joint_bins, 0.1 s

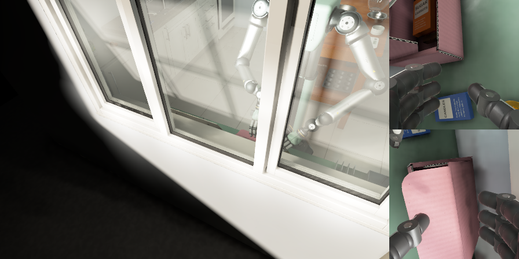R joints 25 11 -45 90 -36 -69 81, 569 31 209, 46 18 -87, 88 0 47, 55, tips 0 -37 145, 23 35 146, 0 35 146, -23 36 147. L joints 23 47 -70 88 -9 -11 78, 511 162 90, 50 -49 -72, -80 4 -59, 30, tips 0 25 145, 23 -23 147, 0 -23 146, -23 -23 147. Torso joints 898. Base. Camera 1530 461 1365, -49 -48 -72, -61 79 -11

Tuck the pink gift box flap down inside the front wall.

129 130 123 125 134 132 127 112 128 128 128 128 128 128 128 128 128 128 128 128 128 128 128 128 128 128 128 61 128 128 128 128 128 128 128 128 128 128 128 128 128 128 128 128
